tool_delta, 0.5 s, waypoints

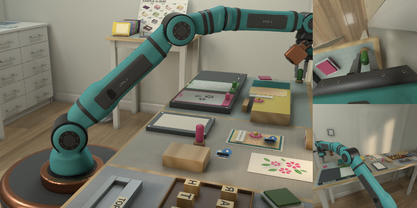R 622 388 1523, 0 100 0, 94 0 -34, 21. Base. Camera 422, 0 32 95, 100 0 0

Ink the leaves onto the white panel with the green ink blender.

R499499473500500500492 B500500500
